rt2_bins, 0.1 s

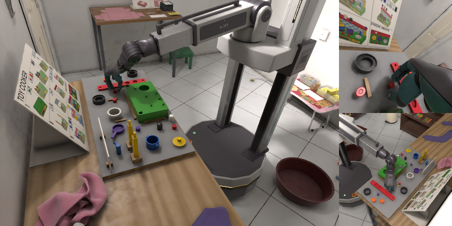R 714 -187 885, 0 0 -100, 38 -92 0, 29, tips 15 25 121, 24 69 123, 6 69 123, -8 31 78, -18 32 70. Base. Camera 1079 712 1473, -49 -62 -61, -81 59 4

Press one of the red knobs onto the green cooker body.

0 128 128 126 128 128 128 192 128 130 129 128 128 128 128 126 128 128 128 128 128 128 128 128 128 128
